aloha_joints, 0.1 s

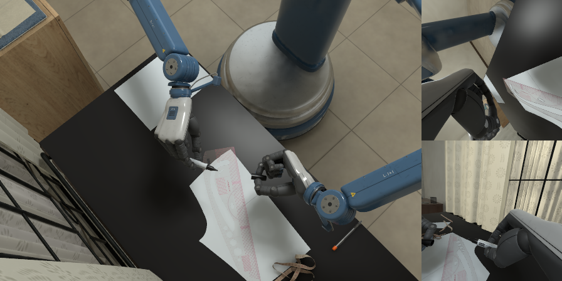R joints 52 18 -79 97 6 -37 86, 714 248 167, 15 62 -77, 87 29 40, 0, tips 22 52 176, 23 84 178, 9 64 89, -15 61 80, -31 59 72. L joints 86 78 -119 96 -22 55 -23, 613 400 153, 65 -65 -39, 76 57 32, 4, tips 24 -48 154, 26 -82 156, 9 -64 89, -15 -61 79, -31 -59 73. Torso joints 429. Camera 894 559 1394, -20 -25 -95, -74 67 -2
[1.497, 1.365, -2.083, 1.681, -0.377, 0.960, -0.399, 0.03, 0.024, -0.048, 0.154, 0.026, -0.082, 0.156, 0.009, -0.064, 0.089, -0.015, -0.061, 0.079, -0.031, -0.059, 0.073, 0.909, 0.320, -1.377, 1.698, 0.108, -0.638, 1.496, 0.00, 0.022, 0.052, 0.176, 0.023, 0.084, 0.178, 0.009, 0.064, 0.089, -0.015, 0.061, 0.080, -0.031, 0.059, 0.072, 0.429]

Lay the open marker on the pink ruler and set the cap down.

[1.459, 1.419, -2.101, 1.717, -0.328, 0.910, -0.338, 0.00, 0.027, -0.065, 0.147, 0.029, -0.065, 0.147, 0.009, -0.064, 0.089, -0.015, -0.061, 0.079, -0.030, -0.059, 0.073, 0.823, 0.259, -1.329, 1.725, 0.003, -0.831, 1.585, 0.00, 0.031, 0.098, 0.153, 0.033, 0.033, 0.149, 0.009, 0.064, 0.089, -0.014, 0.060, 0.080, -0.030, 0.059, 0.073, 0.427]
